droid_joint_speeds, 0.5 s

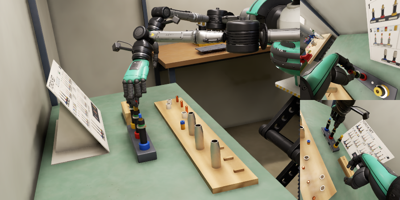R joints 87 72 -66 103 91 -67 -1, 531 -288 182, 0 0 -100, 85 52 0, 29, tips 15 25 124, 23 69 126, 6 69 125, -10 40 66, -21 39 59. L joints 101 -12 -93 33 59 -98 98, 648 0 140, 0 1 -100, -56 -83 -1, 7, tips 15 -36 124, 24 -57 126, 6 -59 126, -10 -41 64, -21 -39 58. Torso joints 251. Base. Camera 774 1107 519, -15 -93 -32, -97 20 -12

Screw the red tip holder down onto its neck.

[0.00, 0.00, 0.00, 0.00, 0.00, 0.00, 0.00, 0.70, 0.000, 0.000, 0.000, 0.000, 0.000, 0.000, 0.000, 0.000, 0.000, 0.000, 0.000, 0.000, 0.000, 0.000, 0.000, 0.04, 0.57, -0.02, 0.93, 0.01, 0.39, -0.45, 1.00, -0.001, 0.006, 0.003, -0.001, 0.002, -0.001, 0.000, 0.000, 0.000, 0.000, 0.000, -0.009, -0.001, -0.001, -0.006, 0.000, 0.000, 0.000, 0.000]
